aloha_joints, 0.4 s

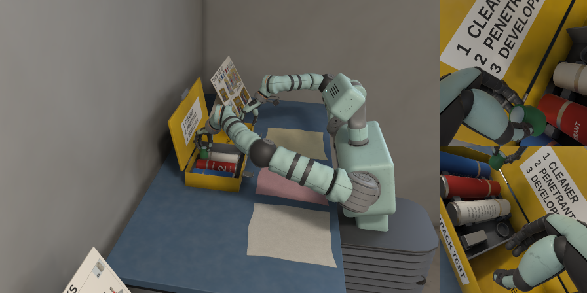R joints 64 105 -36 117 120 -67 31, 495 -331 153, 0 0 -100, 91 41 0, 29, tips 13 18 104, 18 60 105, 4 60 105. L joints 119 20 -84 55 104 -71 60, 650 -109 136, 0 1 -100, -91 42 0, 21, tips 12 -19 104, 17 -53 105, 3 -53 105. Torso joints 157. Base. Camera 353 1289 946, 14 -86 -49, -98 -17 2
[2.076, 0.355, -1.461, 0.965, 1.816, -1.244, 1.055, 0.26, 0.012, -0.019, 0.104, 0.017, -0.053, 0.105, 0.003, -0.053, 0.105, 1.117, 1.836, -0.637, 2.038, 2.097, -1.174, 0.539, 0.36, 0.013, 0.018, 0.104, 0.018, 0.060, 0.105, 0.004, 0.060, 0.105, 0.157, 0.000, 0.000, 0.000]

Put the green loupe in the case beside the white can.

[2.080, 0.334, -1.461, 0.940, 1.819, -1.250, 1.051, 0.08, 0.012, -0.034, 0.101, 0.017, -0.043, 0.102, 0.004, -0.047, 0.103, 1.103, 1.850, -0.641, 2.030, 2.108, -1.151, 0.508, 0.36, 0.012, 0.018, 0.104, 0.018, 0.060, 0.105, 0.003, 0.061, 0.105, 0.157, 0.000, -0.043, -0.004]
